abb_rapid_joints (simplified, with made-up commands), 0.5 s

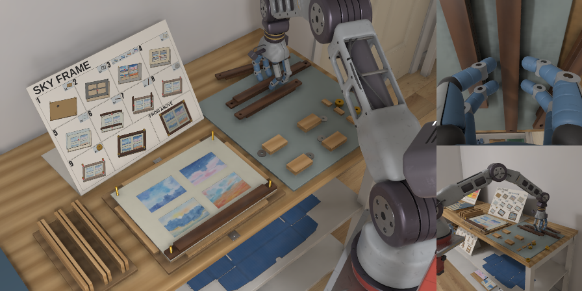R joints 43 60 64 0 56 -22, 808 -494 832, 0 0 -100, 93 -36 0, 33, tips 18 -24 146, 18 25 147, -18 25 147, -18 -24 146. Torso joints 403. Base. Camera 273 749 1919, 35 -60 -72, -86 -50 0
MoveAbsJ [43.4,59.9,64.2,-0.1,56.1,-22.5], v10, fine, tool0;
g_MoveTo 32.8;
Set_thumb [18.5,-24.0,146.4];
Set_index [18.4,24.9,146.7];
Set_middle [-18.4,24.9,146.8];
Set_ring [-18.4,-23.9,146.3];
Set_torso [403.1];
Set_base [0.0,0.0,0.0];

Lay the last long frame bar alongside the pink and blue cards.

MoveAbsJ [43.4,60.6,64.4,0.0,55.1,-22.4], v20, fine, tool0;
g_MoveTo 22.8;
Set_thumb [18.5,-19.0,146.4];
Set_index [18.4,19.7,146.6];
Set_middle [-18.4,19.6,146.6];
Set_ring [-18.4,-19.8,146.3];
Set_base [0.0,0.1,0.0];
